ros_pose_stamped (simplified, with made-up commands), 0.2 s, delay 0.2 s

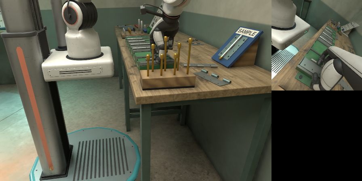R 380 -111 862, -6 -11 -99, 0 99 -11, 20, tips 24 38 156, 24 94 157, 9 64 89, -14 61 79, -31 60 72. Base. Camera 165 -906 1118, 13 89 -43, 99 -16 -2
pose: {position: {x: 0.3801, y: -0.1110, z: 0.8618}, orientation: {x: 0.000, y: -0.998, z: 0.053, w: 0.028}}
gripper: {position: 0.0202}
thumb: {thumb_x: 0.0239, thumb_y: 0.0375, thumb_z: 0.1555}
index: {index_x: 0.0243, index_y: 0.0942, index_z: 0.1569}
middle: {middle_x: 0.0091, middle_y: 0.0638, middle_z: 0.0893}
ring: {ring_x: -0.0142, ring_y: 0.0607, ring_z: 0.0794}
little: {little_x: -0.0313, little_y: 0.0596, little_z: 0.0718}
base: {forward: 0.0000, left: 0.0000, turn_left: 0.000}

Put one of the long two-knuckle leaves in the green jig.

pose: {position: {x: 0.3799, y: -0.1108, z: 0.8609}, orientation: {x: 0.000, y: -0.998, z: 0.053, w: 0.028}}
gripper: {position: 0.0234}
thumb: {thumb_x: 0.0239, thumb_y: 0.0349, thumb_z: 0.1555}
index: {index_x: 0.0241, index_y: 0.0968, index_z: 0.1569}
middle: {middle_x: 0.0091, middle_y: 0.0639, middle_z: 0.0892}
ring: {ring_x: -0.0147, ring_y: 0.0604, ring_z: 0.0792}
little: {little_x: -0.0307, little_y: 0.0596, little_z: 0.0717}
